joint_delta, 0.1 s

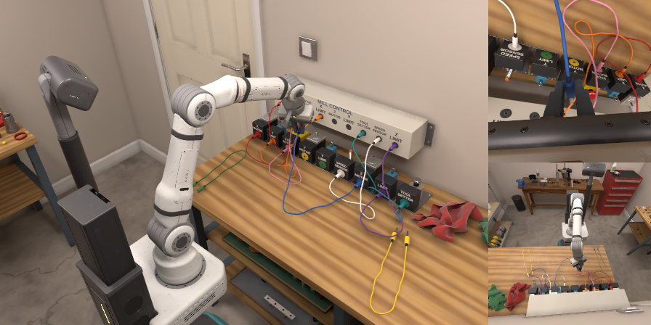R joints 6 17 93 14 51 -36, 646 -23 224, 34 15 -93, -39 92 1, 14. Torso joints 382. Base. Camera -434 -910 1110, 54 60 -59, 69 -71 -9

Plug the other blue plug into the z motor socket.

R494557409430501692486 B500500500
